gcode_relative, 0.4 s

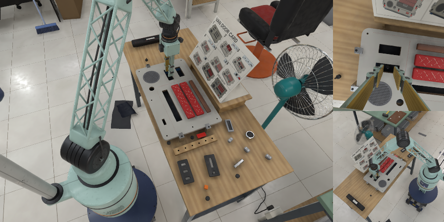R 496 -542 87, -2 0 -100, -100 0 2, 39. Base. Camera -403 -177 1036, 53 -20 -82, -36 -93 0

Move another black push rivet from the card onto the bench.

G91 G1 X1.0 Y-0.3 Z-5.0
